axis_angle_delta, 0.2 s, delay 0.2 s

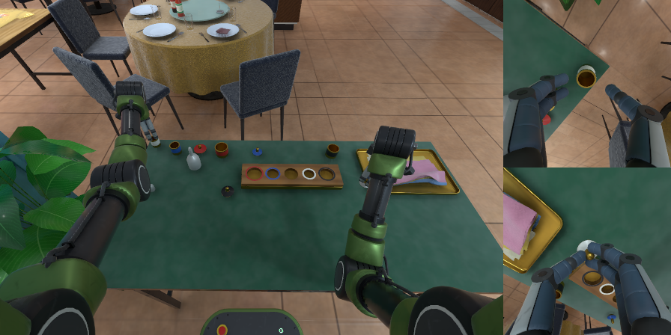R 536 -383 116, -1 0 -100, -74 67 0, 0, tips 0 -9 144, 12 9 147, -12 4 145. L 800 418 82, 0 0 -100, 87 49 0, 54, tips 0 36 146, 12 -35 146, -12 -35 147. Base. Head 0 52. Camera 111 0 727, 61 0 -79, 0 -100 0

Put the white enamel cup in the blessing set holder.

right position: 0.1 -0.3 -0.1; rotation: -0.46 -0.70 -0.54 0.3; thumb: 0.0 0.8 -0.3; index: 0.0 -0.9 -0.4; middle: 0.0 -0.3 -0.1
left position: 0.1 0.0 -0.6; rotation: 0.11 -0.98 0.18 0.2; gripper: 5.0; thumb: 0.0 -0.3 0.0; index: 0.0 0.3 0.0; middle: 0.0 0.3 0.0
base: 0.0 0.0 0.0
